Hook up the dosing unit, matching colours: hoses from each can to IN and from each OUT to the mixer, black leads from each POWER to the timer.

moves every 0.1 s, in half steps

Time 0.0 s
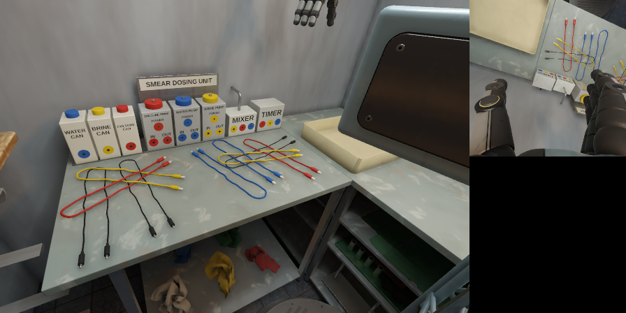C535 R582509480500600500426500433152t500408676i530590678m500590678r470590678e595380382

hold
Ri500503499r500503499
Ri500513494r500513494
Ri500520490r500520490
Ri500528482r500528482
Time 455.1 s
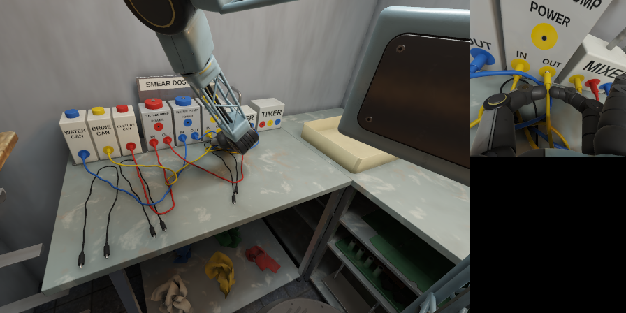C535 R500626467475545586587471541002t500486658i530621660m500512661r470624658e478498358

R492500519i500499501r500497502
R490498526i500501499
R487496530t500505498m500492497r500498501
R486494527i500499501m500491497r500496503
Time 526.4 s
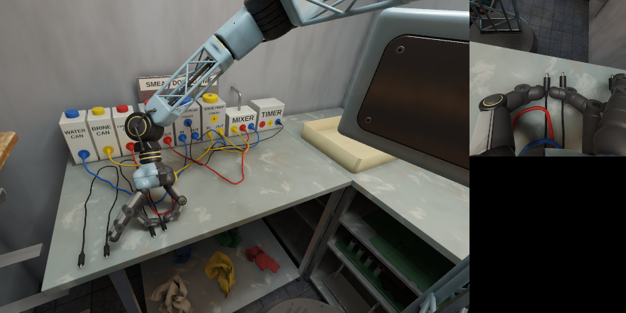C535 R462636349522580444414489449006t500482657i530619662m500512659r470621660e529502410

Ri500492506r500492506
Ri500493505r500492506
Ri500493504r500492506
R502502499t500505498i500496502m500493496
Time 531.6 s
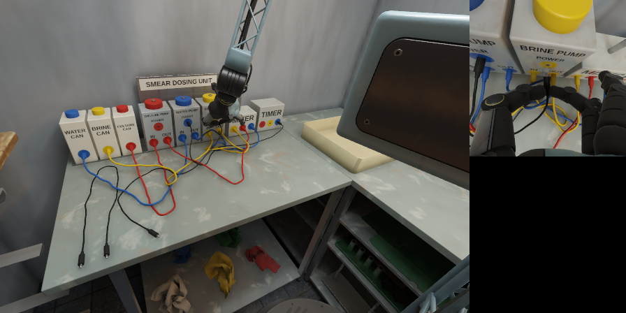C535 R495608461484580557589486544004t500484658i530605670m500512662r470606670e539442412

Ri500517488r500518488
Ri500514490r500514489
Ri500509493m500481488
Ri500505496
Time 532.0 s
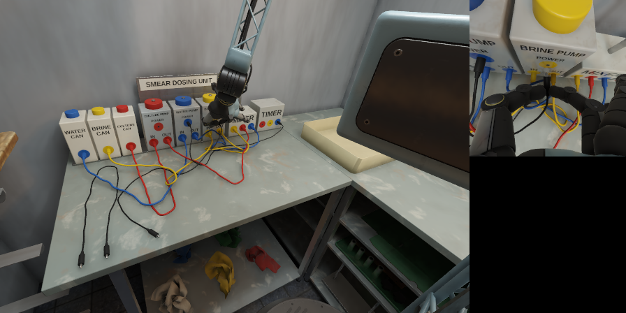C535 R495608461484580557589486544004t500484658i530624657m500512662r470624657e539442412

hold
hold
R498500508497506497500
R496498515493510496500
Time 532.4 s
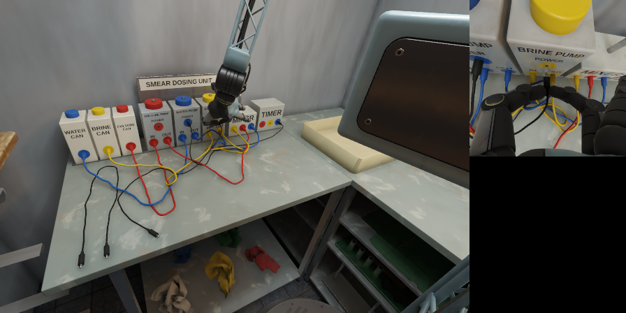C535 R495608462487581557590486541004t500484658i530626655m500512662r470626656e538442412

R491496516495508496500
R492498514
R497498512
R498500508
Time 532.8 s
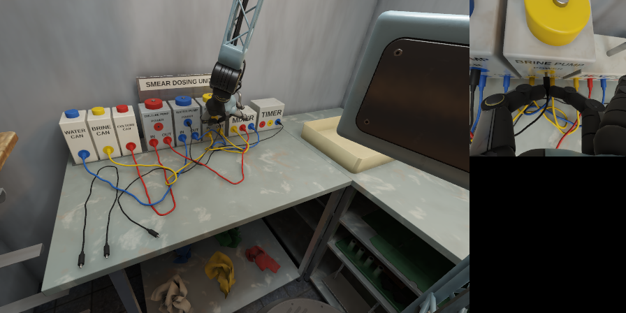C535 R494608465489582556591485539004t500484658i530626655m500512662r470626656e534441410

R496498505
hold
hold
hold
R496498505
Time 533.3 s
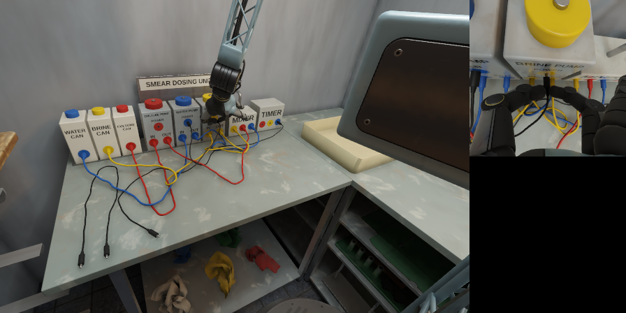C535 R494608465489582556591485539004t500484658i530626655m500512662r470626656e534441410

R494498507
R493498508
R495498509
R495498509
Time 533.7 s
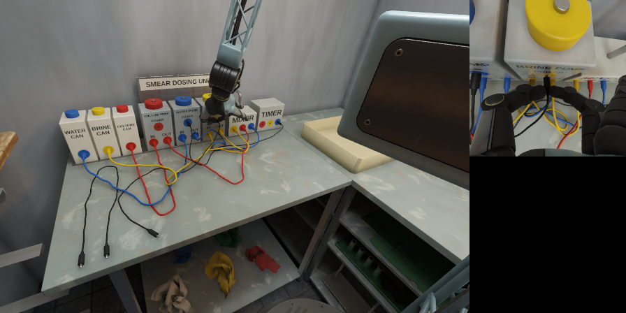C535 R493608466489583555591485539005t500485657i530626655m500512662r470626656e533441409

hold
hold
R496500507
hold
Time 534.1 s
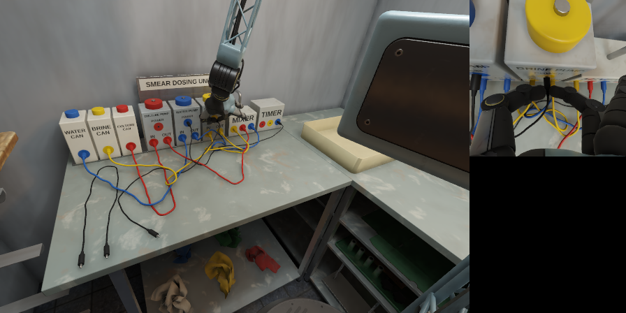C535 R493608467489583555591485539005t500485657i530626655m500513662r470626656e533441409

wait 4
R499500502t500511493m500482489
R500500500t500505497m500492496
Rt500499500m500499500
R500500500502500501500m500501500
